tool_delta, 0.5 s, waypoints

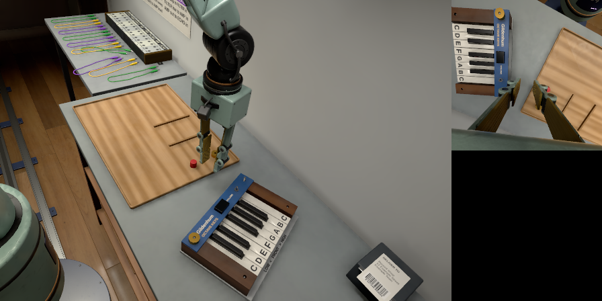R 40 604 598, 0 100 -1, -80 1 60, 38. Base. Camera 732, 9 69 72, 99 -13 0

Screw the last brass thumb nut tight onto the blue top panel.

R438536505499499399500 B500500500
